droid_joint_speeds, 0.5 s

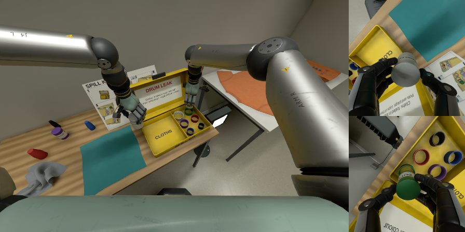R joints 103 5 -128 57 -65 31 -19, 669 -100 122, 0 0 -100, -96 27 0, 45, tips 0 -30 144, 23 25 146, 0 33 147, -23 26 146. L joints 123 38 -121 117 -70 18 60, 476 198 201, -1 0 -100, 26 97 -1, 53, tips 0 34 145, 23 -28 146, 0 -37 147, -23 -30 146. Torso joints 785. Base. Head 0 52. Camera 132 2 654, 61 0 -79, 0 -100 0

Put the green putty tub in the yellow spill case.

[-0.10, -0.05, -0.04, -0.11, 0.05, -0.01, -0.02, 0.76, 0.000, 0.000, 0.000, 0.000, 0.000, 0.000, 0.000, 0.000, 0.000, 0.000, 0.000, 0.000, 0.00, 0.00, 0.00, 0.00, 0.00, 0.00, 0.00, 0.70, 0.000, 0.000, 0.000, 0.000, 0.000, 0.000, 0.000, 0.000, 0.000, 0.000, 0.000, 0.000, 0.000, 0.000, 0.000, 0.000, 0.00, 0.00]
